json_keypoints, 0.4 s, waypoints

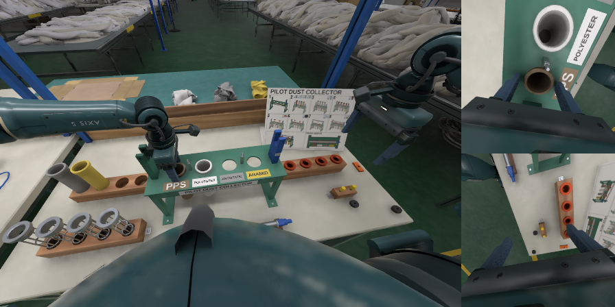R 338 -408 329, -1 0 -100, 100 0 -1, 110. L 430 113 211, 1 0 -100, -100 0 -1, 71. Base. Head -10 48. Camera 107 -13 617, 66 -11 -75, -17 -99 0
{"right": {"points": [339.1, -408.7, 449.3, 273.4, -408.2, 329.7, 403.4, -408.5, 328.9]}, "left": {"points": [429.1, 113.1, 331.0, 384.4, 113.3, 210.6, 475.7, 113.3, 211.4]}, "base": [0.0, 0.0, 0.000], "head": [-0.167, 0.842]}

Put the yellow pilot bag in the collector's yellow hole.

{"right": {"points": [338.9, -408.8, 449.1, 273.2, -408.3, 329.5, 403.2, -408.5, 328.7]}, "left": {"points": [428.9, 112.7, 345.5, 379.9, 112.5, 225.2, 479.6, 112.5, 225.9]}, "base": [-0.1, 0.0, 0.000]}
